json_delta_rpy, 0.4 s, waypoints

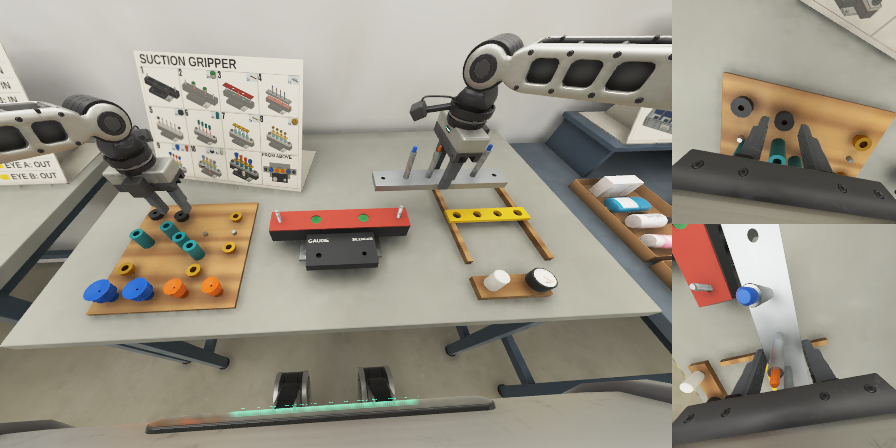R 491 -253 103, 0 0 -100, 100 -1 0, 50. L 482 349 41, 0 0 -100, 0 -100 0, 41. Base. Head -3 52. Camera 115 -4 425, 61 -3 -79, -5 -100 0

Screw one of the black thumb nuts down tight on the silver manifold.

{"right": {"position": {"x": -47.1, "y": 137.5, "z": 31.7}, "rotation": {"roll": 0.1, "pitch": 0.1, "yaw": 0.1}, "grip": 0.36}, "left": {"position": {"x": -0.3, "y": 0.2, "z": 0.2}, "rotation": {"roll": 0.0, "pitch": -0.1, "yaw": 0.0}}, "base": {"forward": -0.1, "left": 0.0, "turn_left": 0.0}, "head": {"pan": 0.0, "tilt": -0.1}}
